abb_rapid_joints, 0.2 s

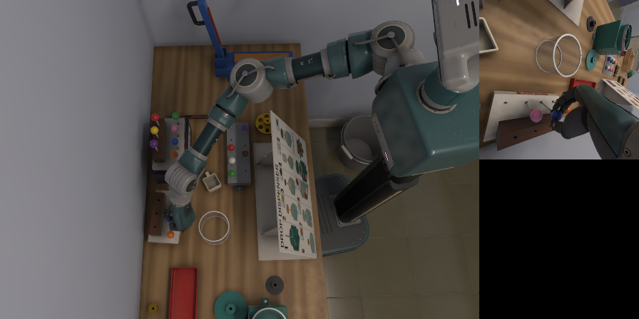R joints 68 13 -95 53 -91 41 77, 676 29 105, 67 -4 -74, -47 76 -46, 15, tips 15 32 124, 24 63 125, 6 62 126, -10 43 56, -22 41 51. Torso joints 873. Camera 514 282 1268, -7 -33 -94, -98 19 1
MoveAbsJ [67.7,12.7,-94.8,52.9,-90.9,41.4,76.9], vmax, fine, tool0;
g_MoveTo 15.4;
Set_thumb [15.1,31.7,124.4];
Set_index [24.1,62.6,125.4];
Set_middle [6.4,61.7,125.6];
Set_ring [-9.7,42.6,56.1];
Set_little [-21.7,41.4,51.1];
Set_torso [873.1];

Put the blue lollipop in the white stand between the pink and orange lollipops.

MoveAbsJ [66.7,12.2,-94.8,51.7,-90.7,40.7,75.9], vmax, fine, tool0;
g_MoveTo 0.6;
Set_thumb [15.1,41.7,122.4];
Set_index [23.2,56.6,123.5];
Set_middle [6.2,57.5,123.8];
Set_ring [-9.9,42.4,56.2];
Set_little [-20.9,40.6,51.8];
